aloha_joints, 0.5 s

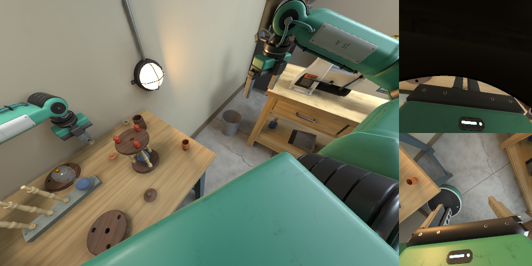R joints 149 83 -127 122 -73 105 -141, 408 -436 281, 0 0 -100, 0 -100 0, 110. L joints 90 40 -99 86 87 -79 70, 678 254 71, 7 3 -100, 41 -91 1, 11. Torso joints 600. Base. Camera 122 -36 565, 56 -29 -78, -46 -89 0
[1.572, 0.705, -1.725, 1.494, 1.512, -1.384, 1.225, 0.10, 2.598, 1.442, -2.217, 2.124, -1.271, 1.826, -2.462, 1.00, 0.600, 0.000, 0.000, 0.000]

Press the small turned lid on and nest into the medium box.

[1.605, 0.481, -1.698, 1.338, 1.555, -1.442, 1.285, 0.00, 2.599, 1.441, -2.216, 2.123, -1.269, 1.827, -2.462, 1.00, 0.599, 0.000, 0.000, 0.000]
